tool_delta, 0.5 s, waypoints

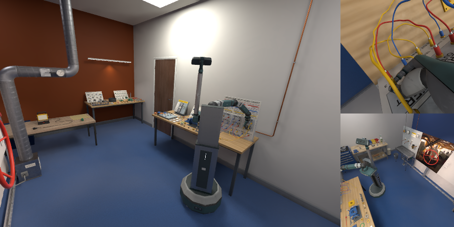R 1190 743 1910, 63 72 -29, -54 67 50, 1, tips 16 37 124, 16 61 125, 7 45 63. Base. Camera 1711, 2 28 96, 100 -5 0

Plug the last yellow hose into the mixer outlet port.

R509504499506490502507t500495500i500505500m500499500 B500500500
